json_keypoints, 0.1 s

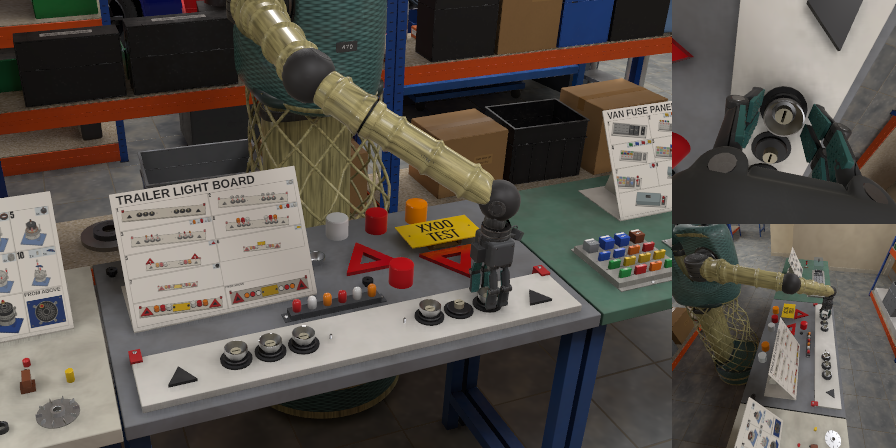R 883 72 51, 0 0 -100, 100 -2 0, 60. Base. Camera 2150 -791 1058, -81 32 -49, 36 93 1
{"arm": {"points": [883.3, 71.6, 170.8, 843.3, 72.5, 50.7, 923.4, 71.0, 50.8]}, "base": [0.0, 0.0, 0.000]}

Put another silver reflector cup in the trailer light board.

{"arm": {"points": [883.3, 72.3, 171.1, 839.0, 73.4, 51.1, 928.0, 71.8, 51.2]}}
